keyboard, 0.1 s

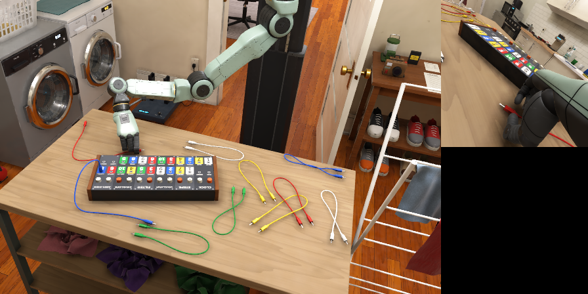R -282 983 1245, 11 99 -10, 30 -13 -95, 13, tips 23 34 128, 24 78 130, 8 52 90, -14 48 79. Base. Camera 993, 4 60 80, 100 -6 0

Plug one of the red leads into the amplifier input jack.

> f4
